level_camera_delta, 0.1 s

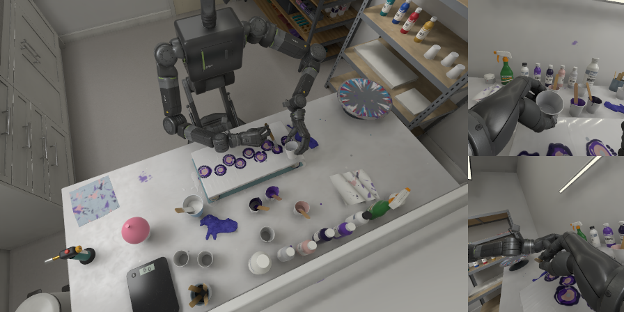R 149 906 619, 72 30 63, 68 -50 -54, 0, tips 15 39 126, 24 50 126, 6 53 126, -10 42 59, -22 41 53. L 267 941 527, -42 63 -66, -61 34 71, 45, tips 15 -14 124, 21 -75 125, 4 -74 125, -13 -70 122, -28 -71 109. Base. Camera 1097, 0 89 46, 100 0 0

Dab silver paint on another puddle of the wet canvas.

R500500500500500500500t502510497i499497499m500495498r500499501l500500500 L500500500500500500485t500493499i500503500m500502500r500500500l500500500 B500500500
